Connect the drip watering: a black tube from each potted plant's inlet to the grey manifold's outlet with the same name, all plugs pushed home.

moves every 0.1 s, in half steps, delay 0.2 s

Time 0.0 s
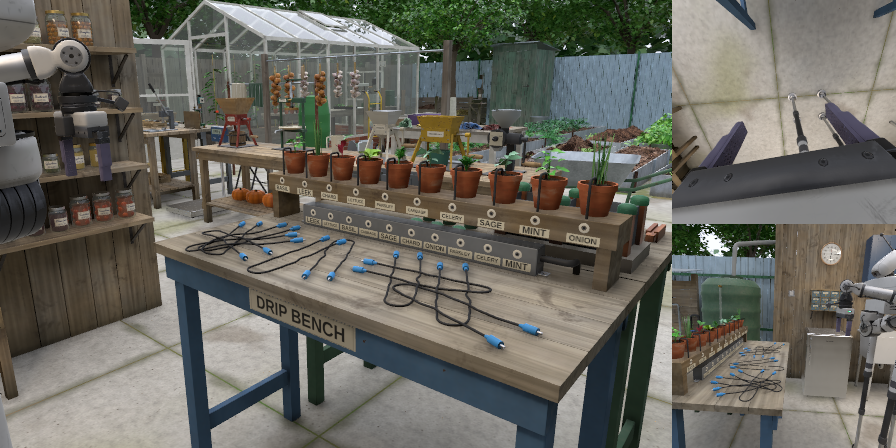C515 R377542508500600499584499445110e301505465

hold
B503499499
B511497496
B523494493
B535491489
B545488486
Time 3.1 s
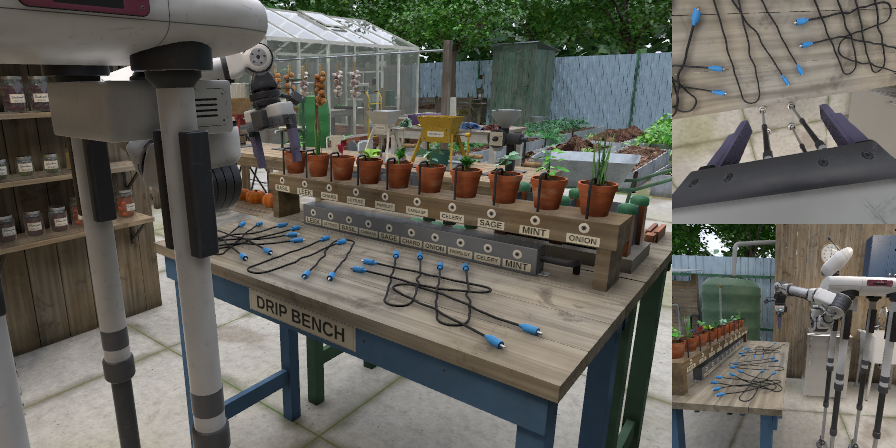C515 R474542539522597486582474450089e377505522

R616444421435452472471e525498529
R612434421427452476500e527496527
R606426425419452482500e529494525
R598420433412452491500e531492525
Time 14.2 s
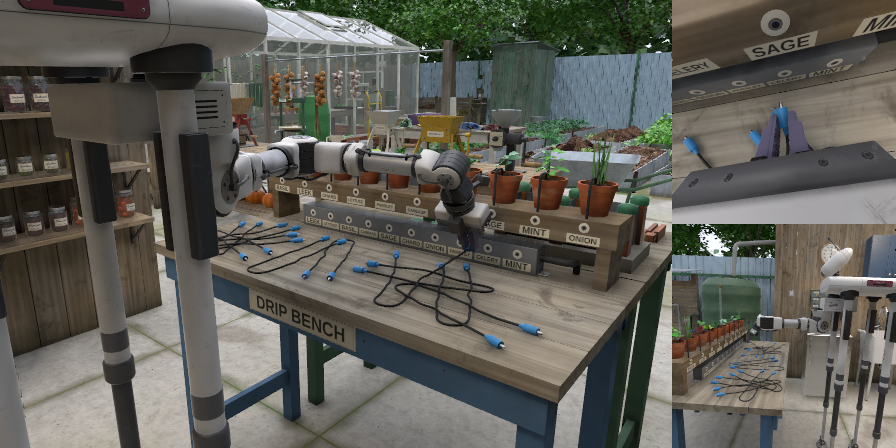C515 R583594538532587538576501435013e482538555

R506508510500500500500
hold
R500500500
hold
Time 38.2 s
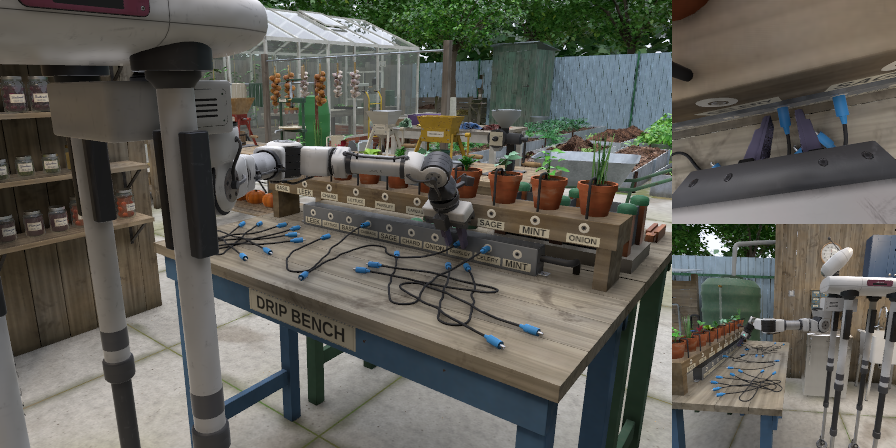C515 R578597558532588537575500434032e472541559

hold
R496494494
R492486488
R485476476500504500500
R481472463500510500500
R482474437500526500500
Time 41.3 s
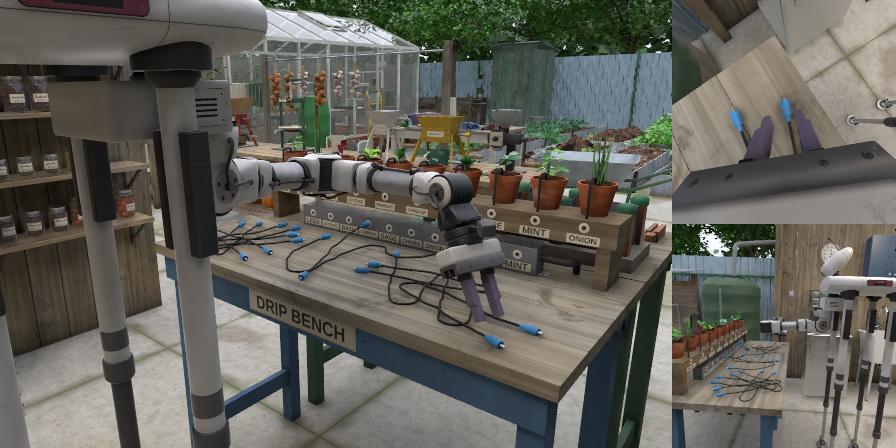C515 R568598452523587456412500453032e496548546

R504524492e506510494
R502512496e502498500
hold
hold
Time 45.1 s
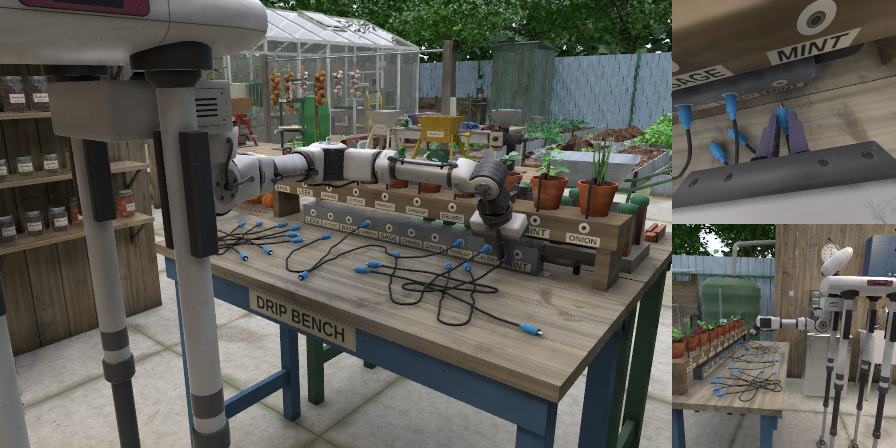C515 R599597528533587537574500433013e498541545

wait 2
R508498508502498498500
R516498514
R520500515502498498500
R518498515
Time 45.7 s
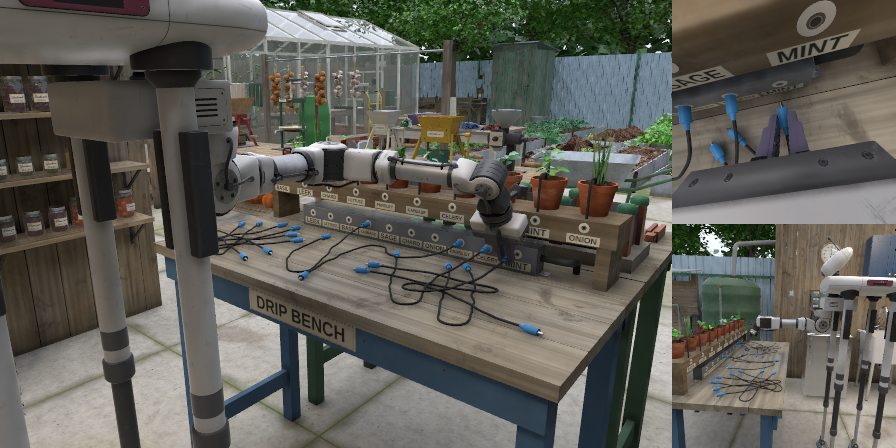C515 R600597529534586538575500434013e499541545

R516498516
R514500516
R512500514
R510500516
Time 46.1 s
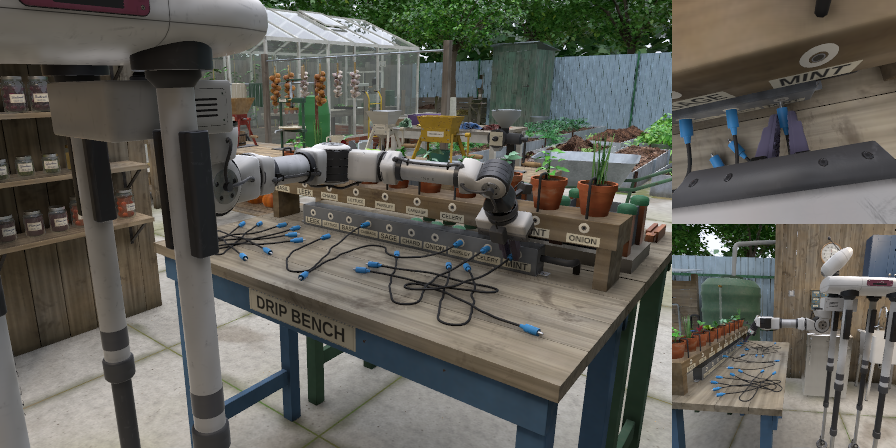C515 R604597532534586539575500434013e500541543

Re500494500
R508502514
hold
hold
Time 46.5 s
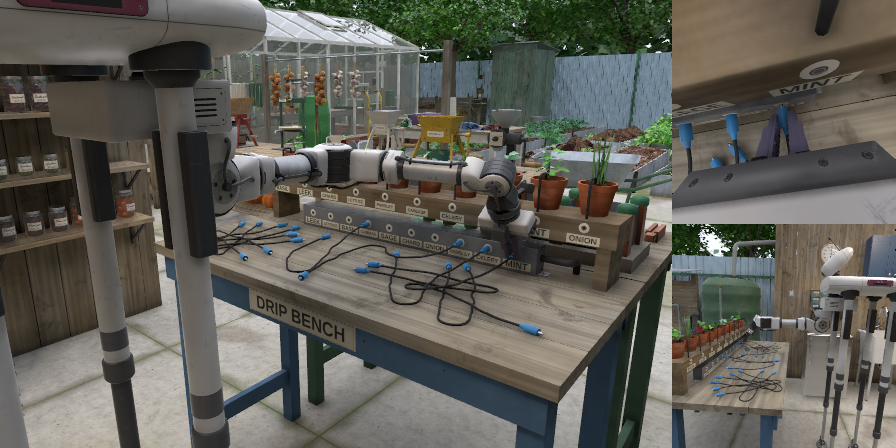C515 R605597533533587538575500434013e501541543

R513504518
R517504522
R521504525
R523506529
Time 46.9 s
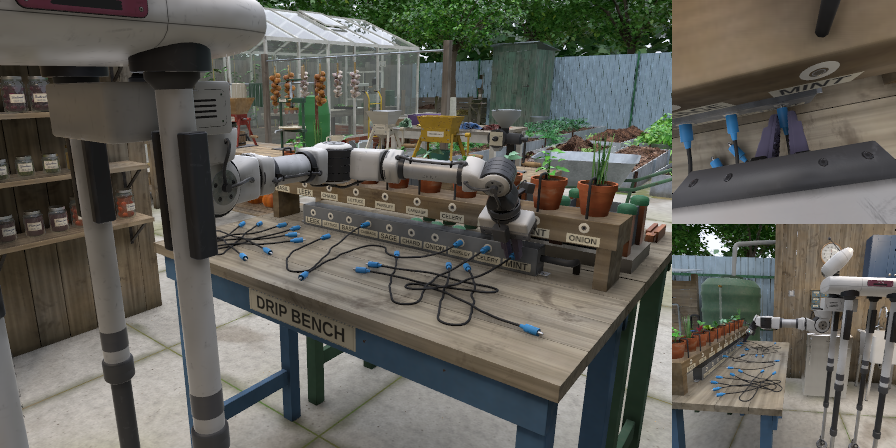C515 R605597533533587538575500434013e502541542

R523506529
hold
hold
R515502522
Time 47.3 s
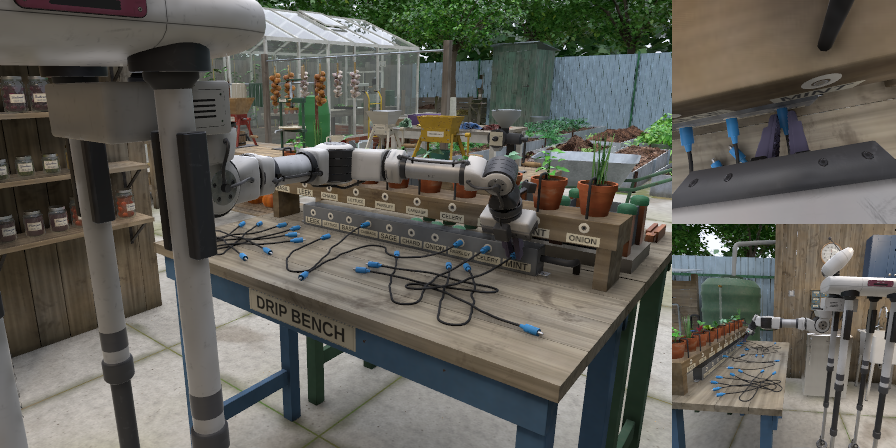C515 R606597534532587537575501434013e502541542

R506502512
R498500500
R496500498
hold
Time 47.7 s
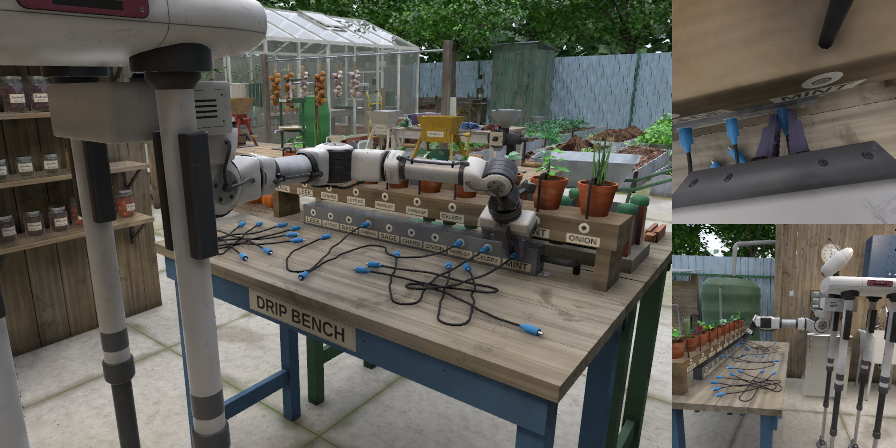C515 R606597534533587538575500434013e502541542

hold
R496498500500498500519
hold
hold
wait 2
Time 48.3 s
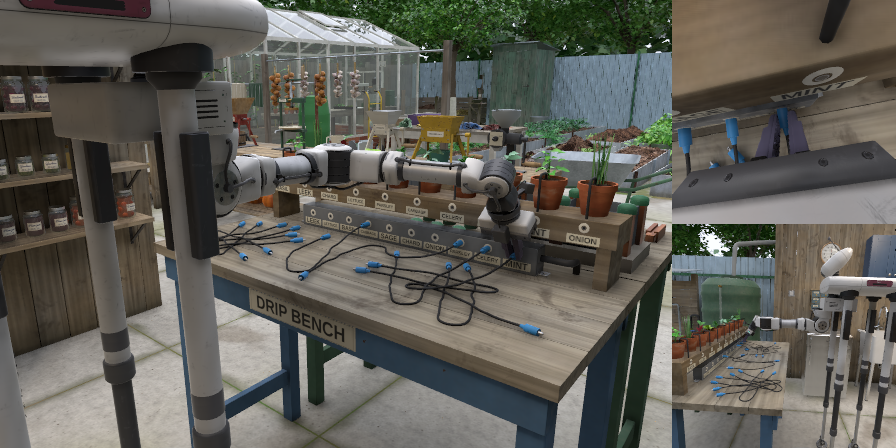C515 R606597534534586538575499434013e501542543

hold
hold
hold
hold
hold
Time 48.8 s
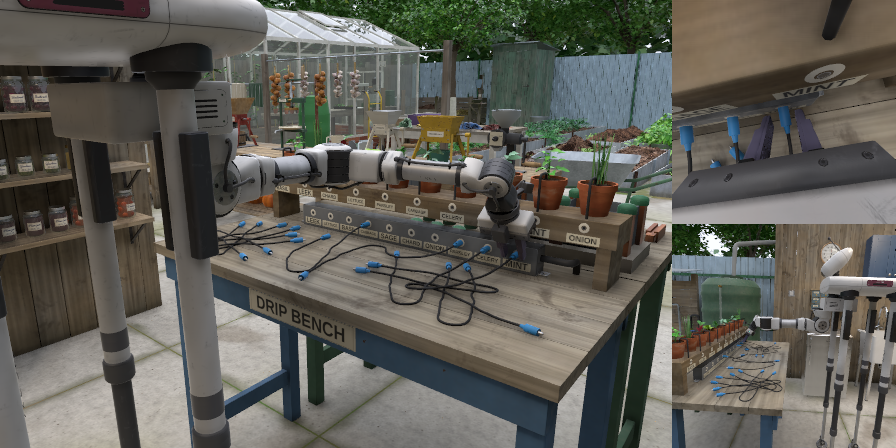C515 R605597534534586539575499434032e501542543

hold
R496494494
R488486488
R471474483500496500500
R453468483500486500500
R424476496500468502500
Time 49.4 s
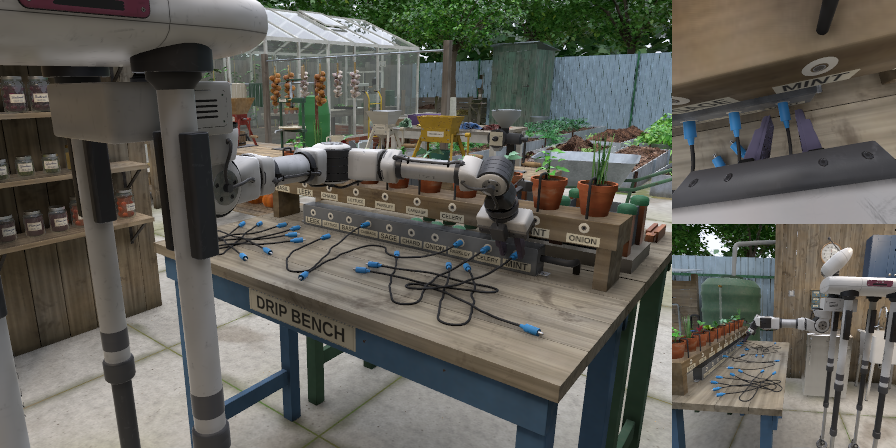C515 R603595532534586539576500435032e500541544

R398490513498450502500
R387508529498440502500
R391520537498438500500e457496527
R419526530498452500500e469490519
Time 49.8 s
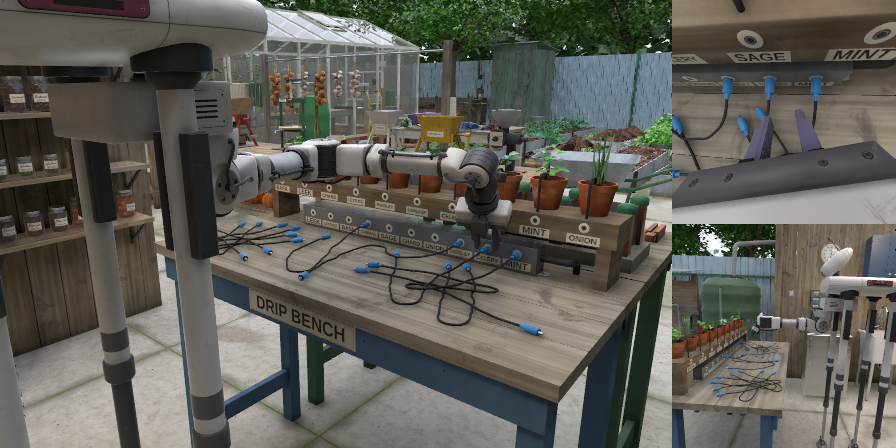C515 R586591532522586546590500457032e494539548

R451522519500470502500e480502511
R476516509500486502500
hold
hold
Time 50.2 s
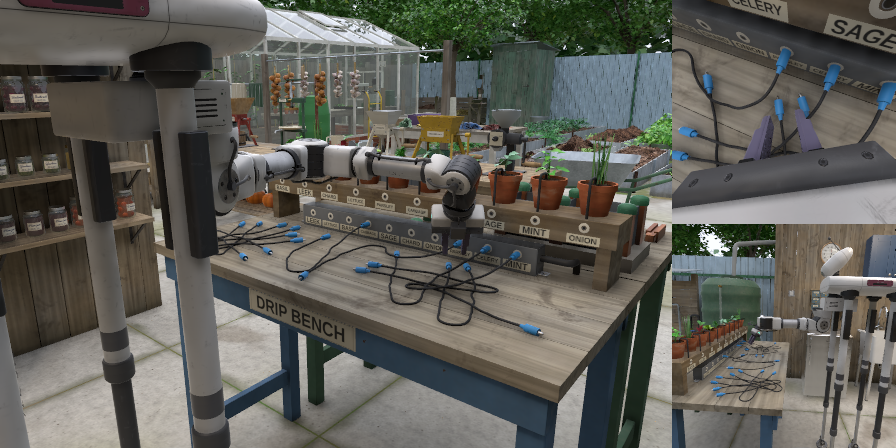C515 R571595538507586550599500486032e487540552

hold
hold
R498512508496504500500
R496526516494506500500
R495540522494508502500
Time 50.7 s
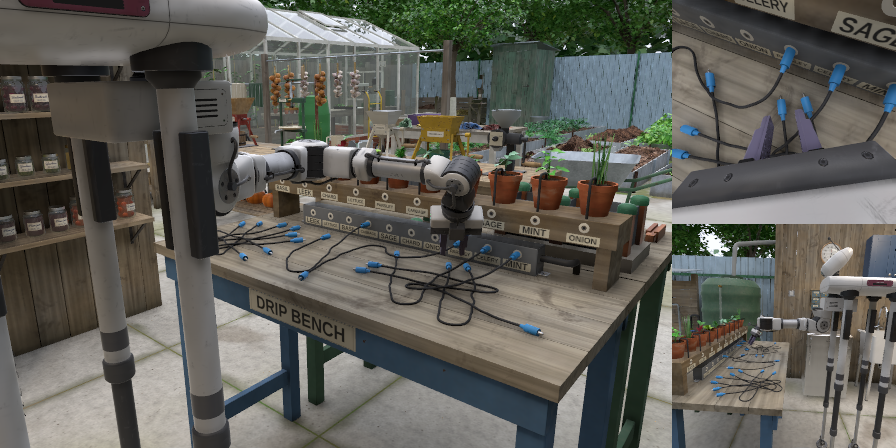C515 R570595538507586550599500487032e487540552

R497546520494508502500
R498538516
R500526510500502500500
R500514504
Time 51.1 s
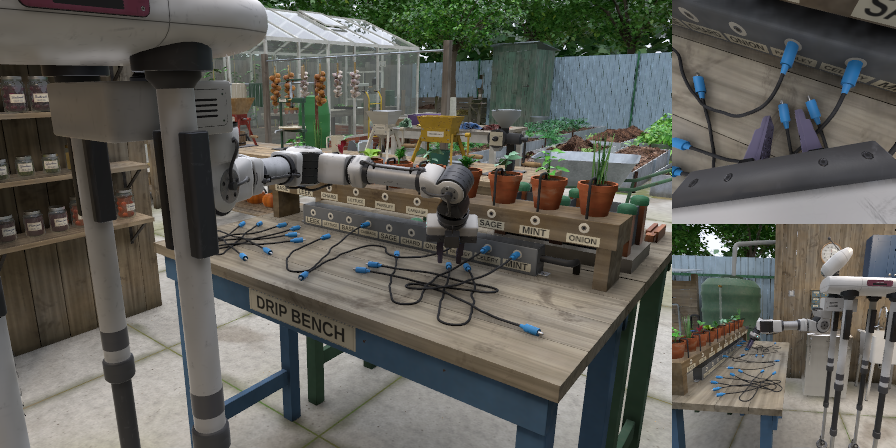C515 R570603542508589546598500482032e483545554

Re500494500
hold
R500498500500500500468
hold
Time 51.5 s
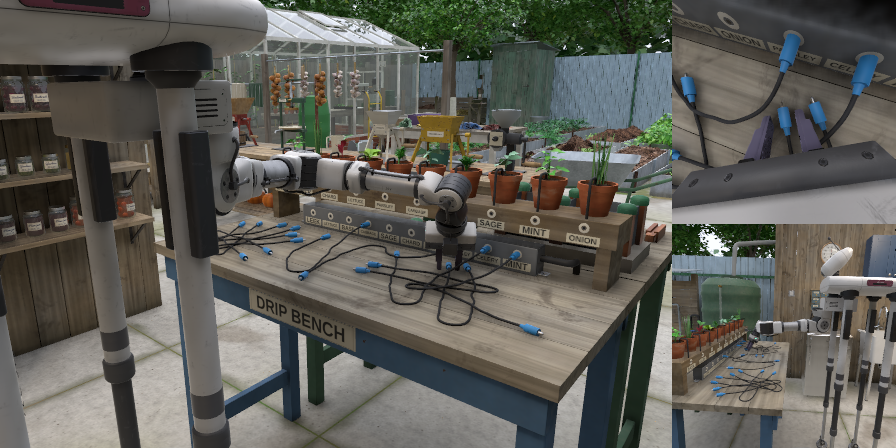C515 R570607543509589545598500481032e483546554

hold
hold
hold
hold
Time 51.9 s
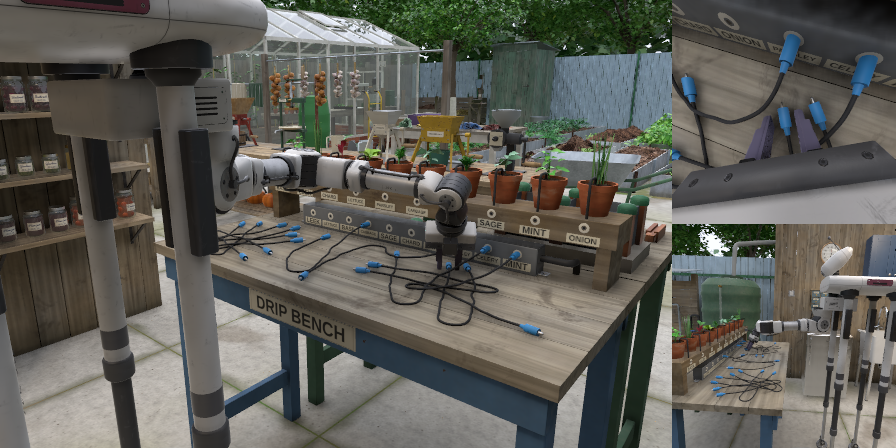C515 R570607543509589545598500481023e483546554

hold
hold
R500490500
R498478502500502500500
R492456506500506500500
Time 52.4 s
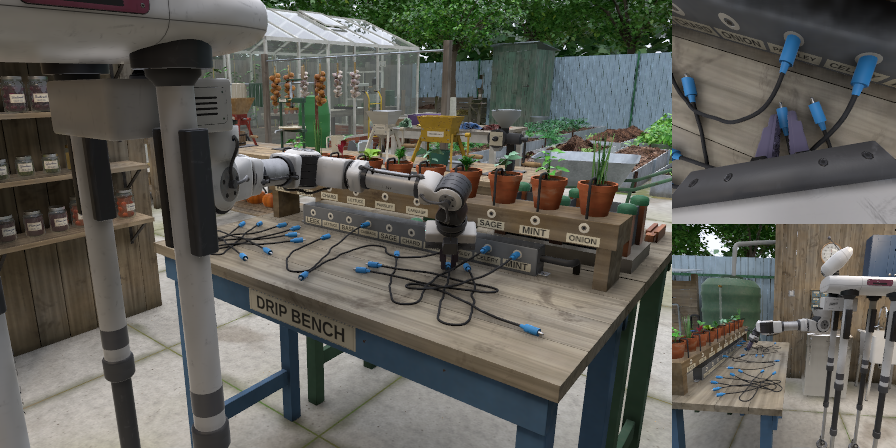C515 R570607543509589545598500481013e483546554

R482438515502514498500
R463438531502532498500e427460530
R443450548504548500500e389462535
R440476562504554500500e371484532
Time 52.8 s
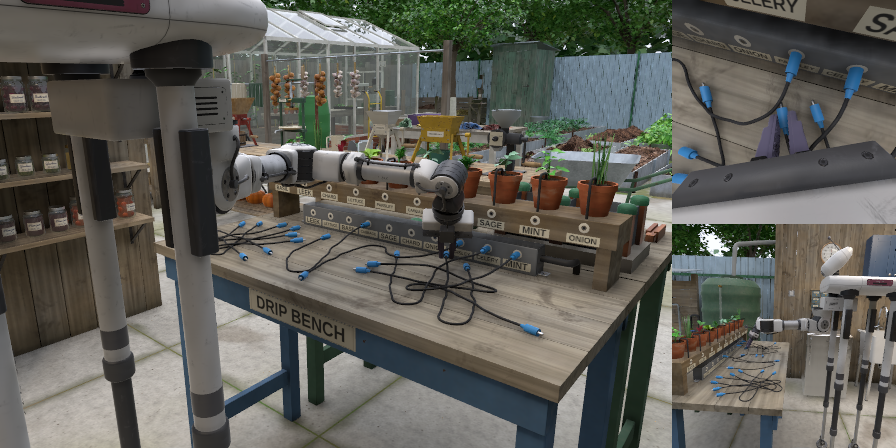C515 R568600544510589545597500477013e479542556

R448502566504554498500e379504520
R474520561504540498500e416512511
R497528550502522500500e462512503
R511524534
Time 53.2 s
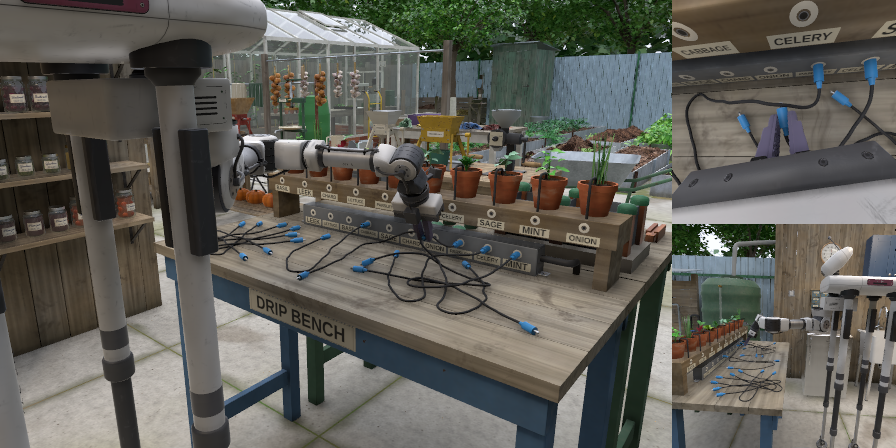C515 R556592557529587540581500442013e454538562

R513516520500502500500
R508506510
hold
hold
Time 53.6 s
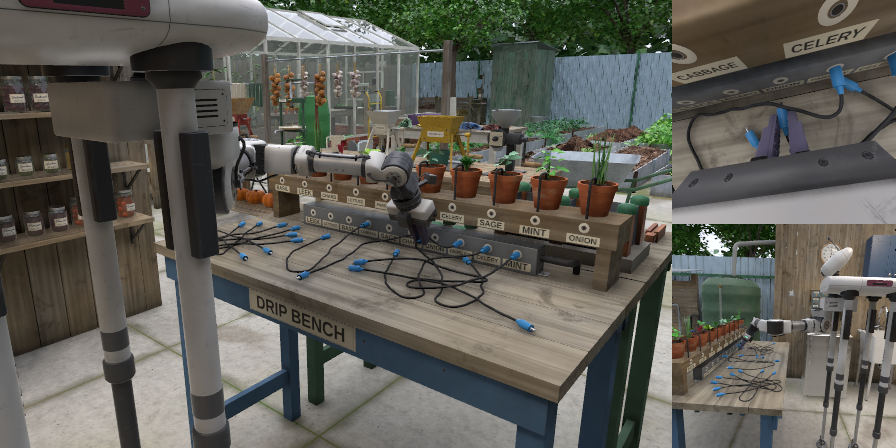C515 R557597564533587537575500434013e450540563

hold
R500500500
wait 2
R510500506506500496500
R520500511510500492500
R522500515508500494500
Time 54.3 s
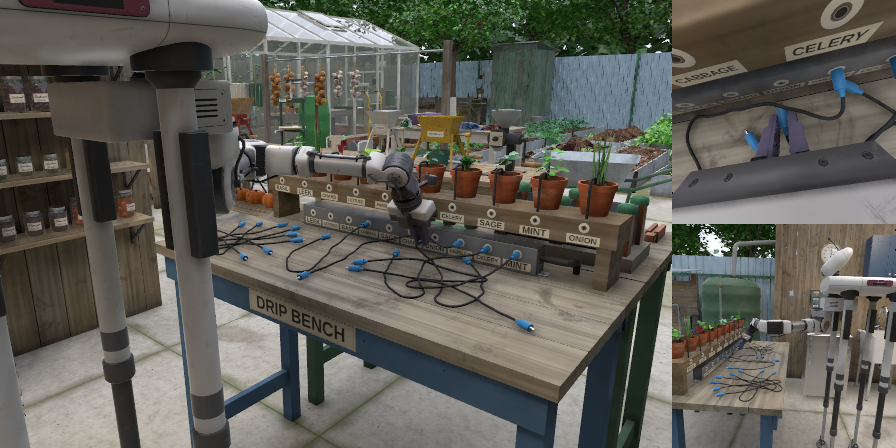C515 R558597565533587537575500434013e450541563

R518500515506500496500
R516500516
R512500516
R510500514
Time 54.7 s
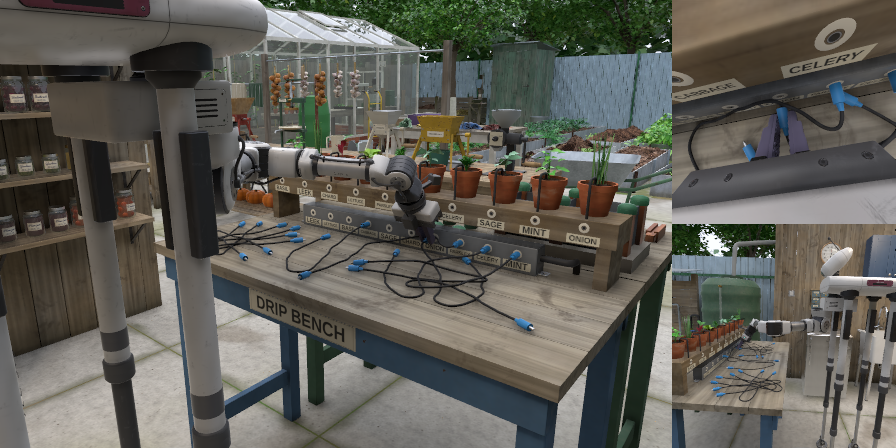C515 R562597568537583542575500434013e452542563

R510500514
hold
hold
R506500510
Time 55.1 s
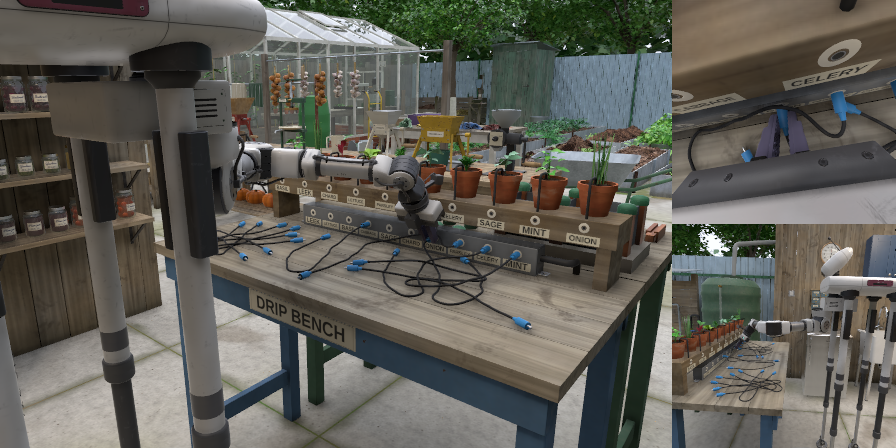C515 R564597570537583542575500434013e454542562

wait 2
R510502514
R515502518e506494500
R517502520
R515502520
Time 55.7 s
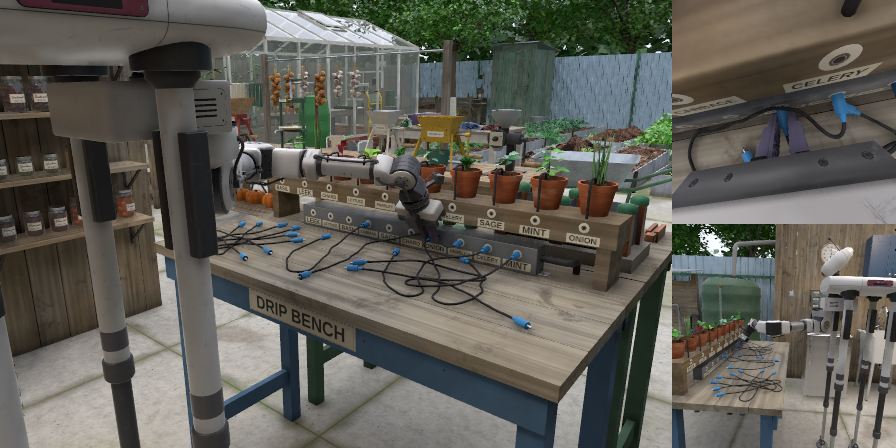C515 R564597570537583542575500434013e454542562

hold
hold
hold
R513502518
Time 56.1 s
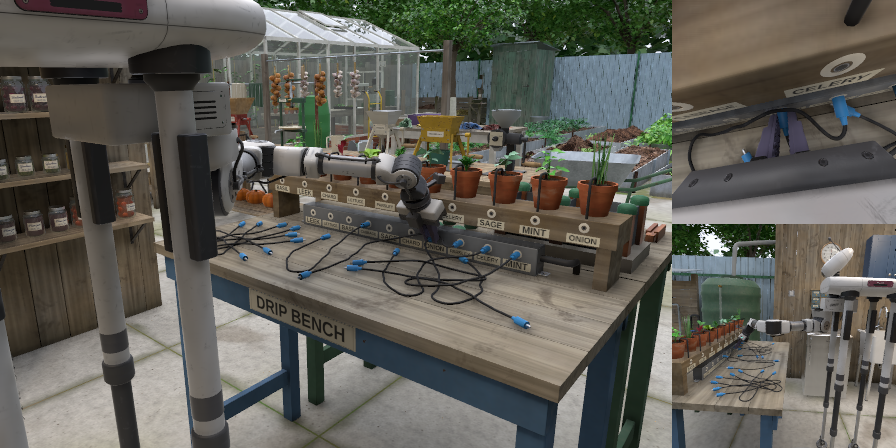C515 R565597571536584541575501433013e455541562

R506500510
R500500502
R498500500
hold
hold
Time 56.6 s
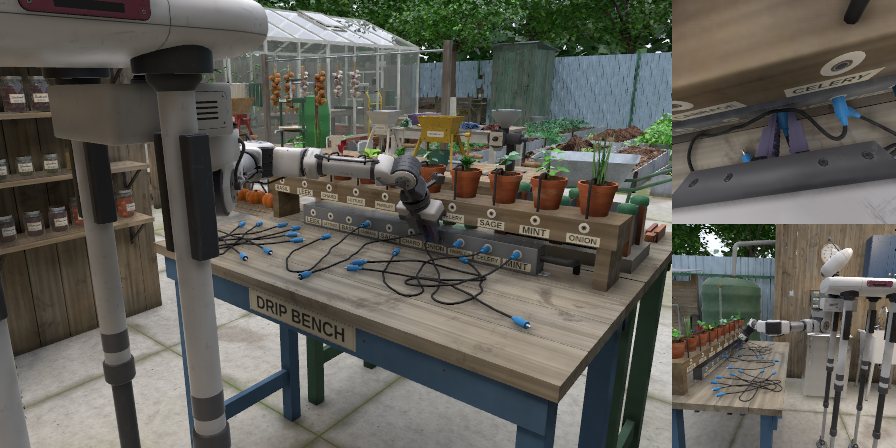C515 R565597571537583542575500434013e454542562

R498500500500498500519
hold
hold
hold
hold
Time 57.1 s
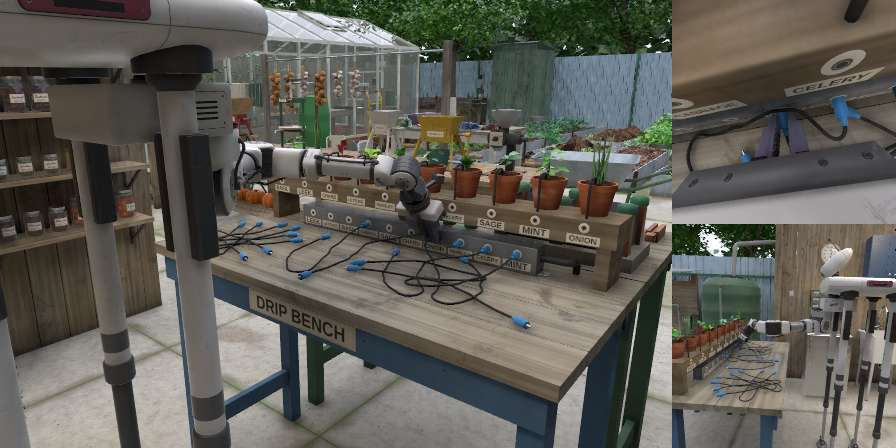C515 R565597571537583542575500434018e454542562

hold
hold
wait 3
R500500498496502502500
R498498496494502504500
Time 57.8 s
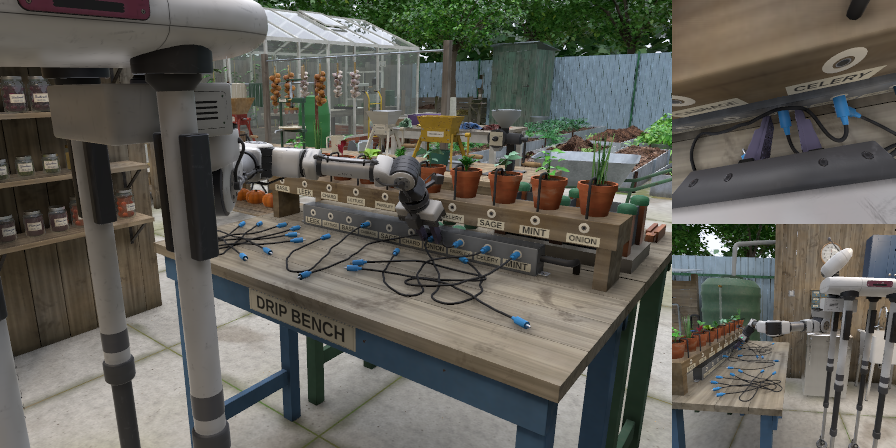C515 R564597571537583542575500434032e454542562

R498498496492500506500
R498500496492500506500
hold
hold
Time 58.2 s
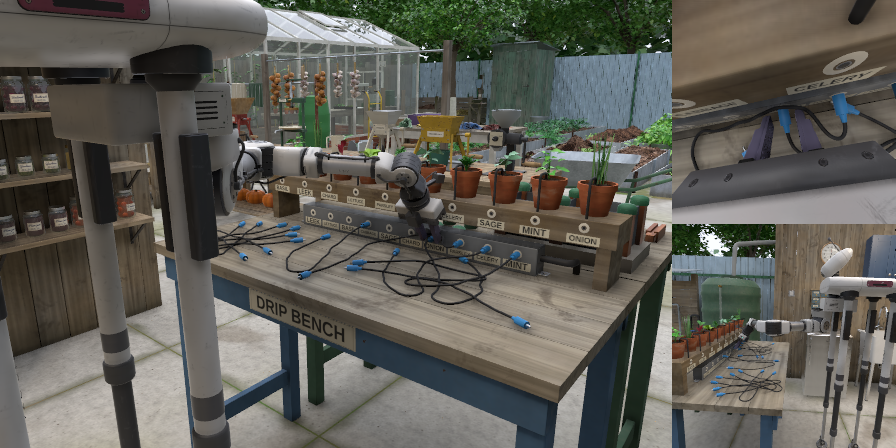C515 R564597570534586538575500434032e454541562

hold
R500500500500500502469
hold
R502500500500500500500
hold
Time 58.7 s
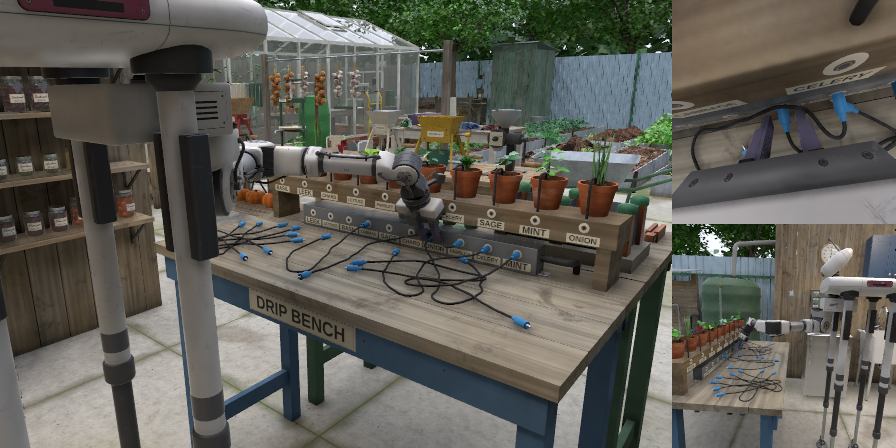C515 R564597570533587537575500434032e455541562

R500500500
hold
hold
hold
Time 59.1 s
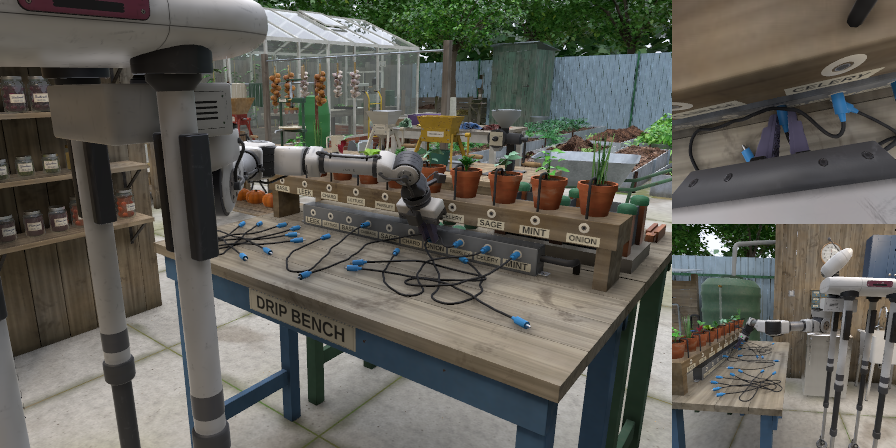C515 R564597570533587537575500434013e455541562

R506500508
R512500516
R519500521
R523500527e516498498
R525502529e510496500
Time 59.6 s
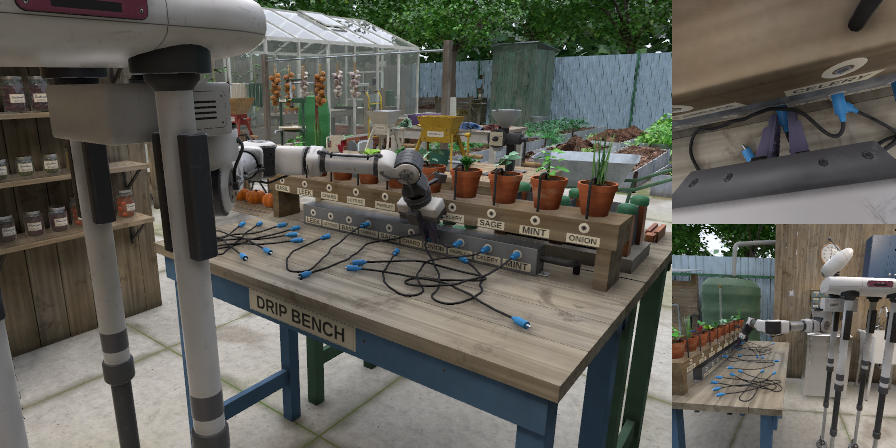C515 R564597570532588536575500433013e456541562

R523504529
R521506525
R519504523
R510504512
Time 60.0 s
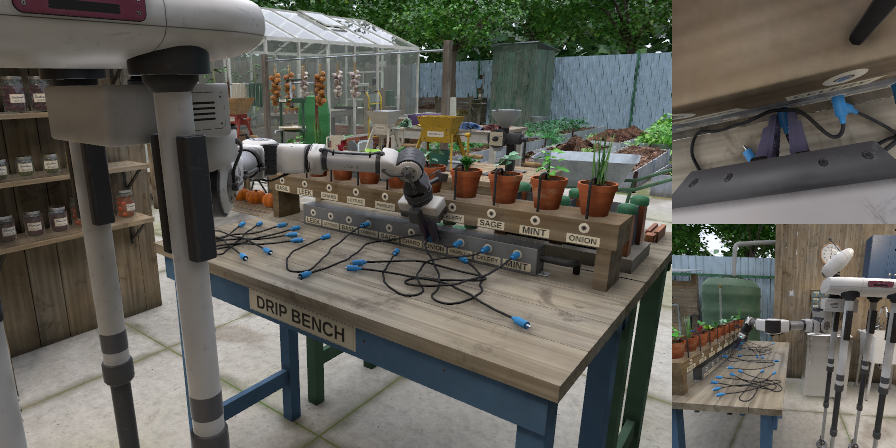C515 R564597570531589535575500433013e457540562

R500504502
R500504500
R500504500
hold
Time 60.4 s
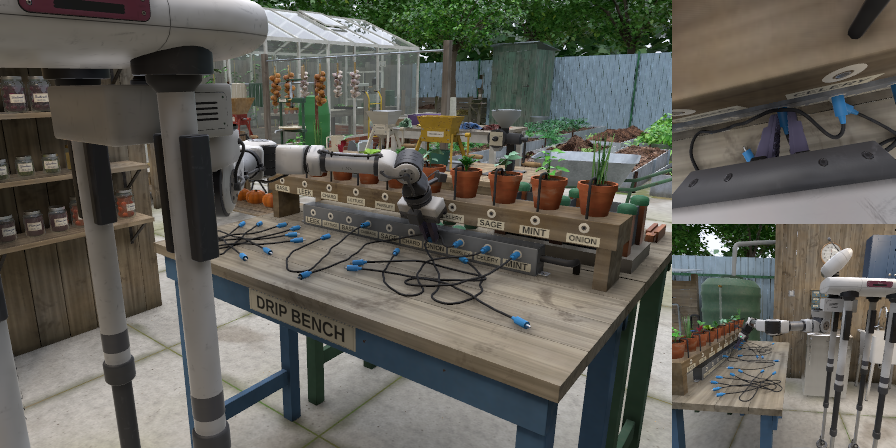C515 R564597570533587537575500434013e456541562

hold
R500502500500500500519
hold
hold
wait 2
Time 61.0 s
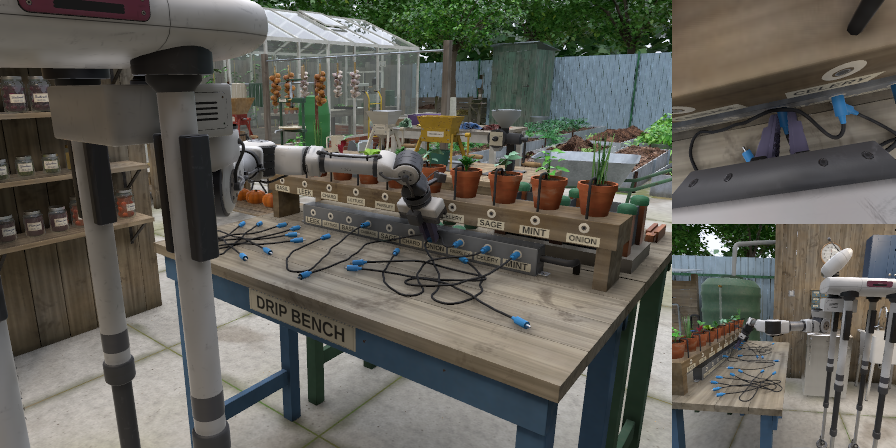C515 R564597570534586538575500434013e456541562

hold
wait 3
R500500498
R498500498
hold
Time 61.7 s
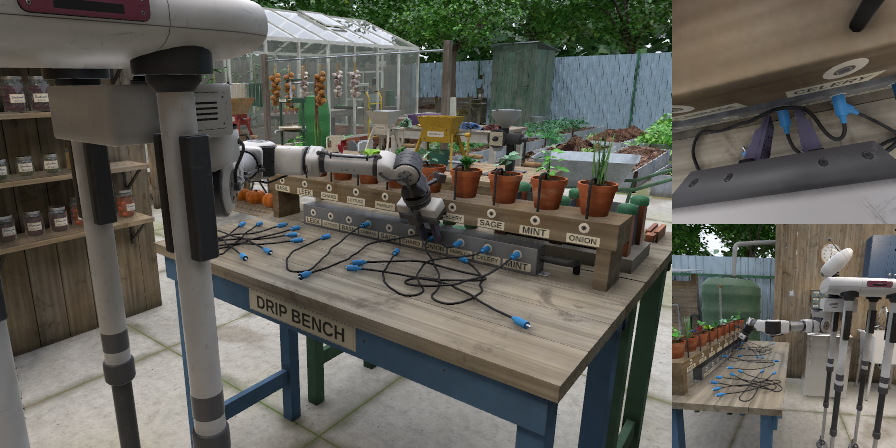C515 R564597570533587537575500434032e455541562

hold
R500502500500500500469
hold
hold
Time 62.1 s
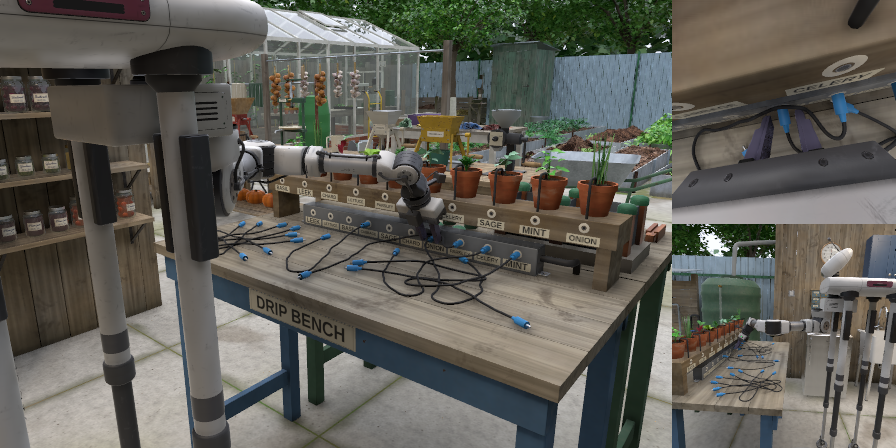C515 R564597570533586537575500434032e455541562

hold
hold
hold
hold
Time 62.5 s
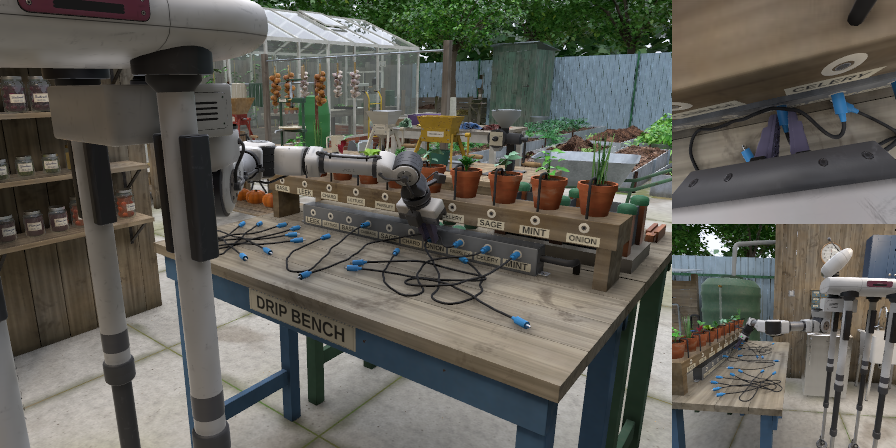C515 R564597570533587537575500433014e455541562

hold
R506498508
R512498516
R519500521
R523500527
R523502529
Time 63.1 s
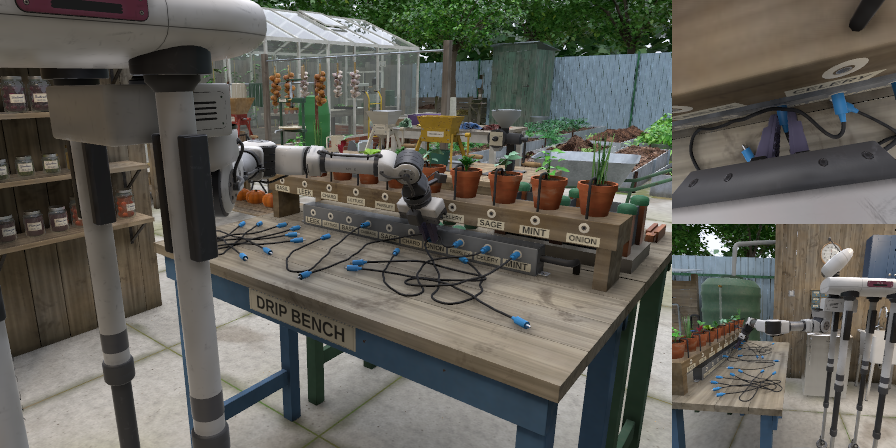C515 R564597570532588536575500433013e456541562

R523504527
R521504525
R519502523
R508502514
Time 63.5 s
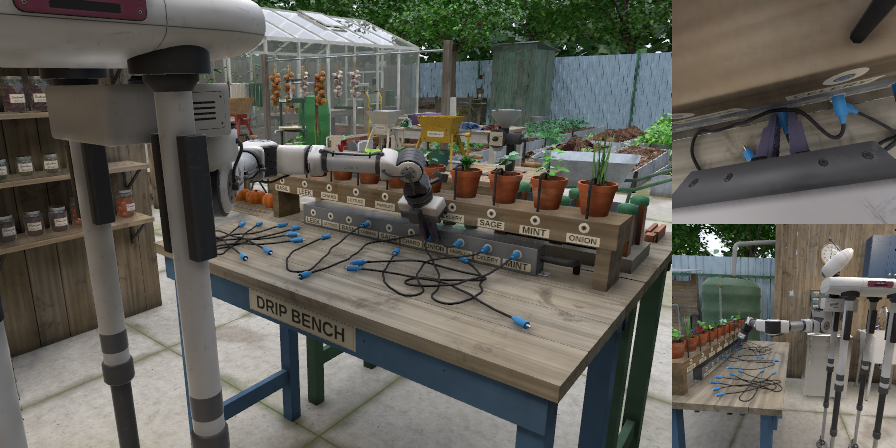C515 R564597570531588535575500433013e457541562

R500502502
R498502500
hold
hold
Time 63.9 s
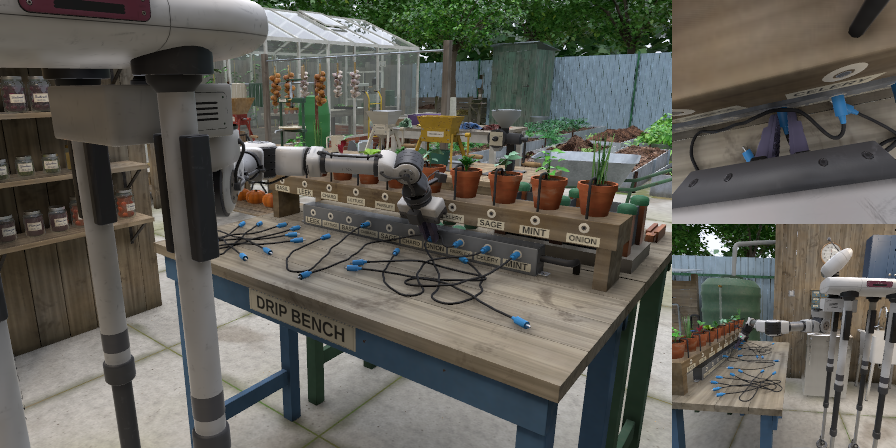C515 R564597570533587537575500433013e456542562

R500502500500500500519
Re502492500
hold
hold
hold
